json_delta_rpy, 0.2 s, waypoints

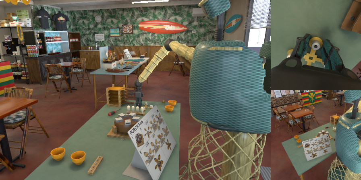R 671 -599 786, 0 0 -100, 1 -100 0, 46. Base. Camera 246 1259 1491, 23 -93 -27, -97 -23 -2

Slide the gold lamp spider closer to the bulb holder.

{"arm": {"position": {"x": -0.4, "y": 0.2, "z": 0.3}, "grip": 0.06}}
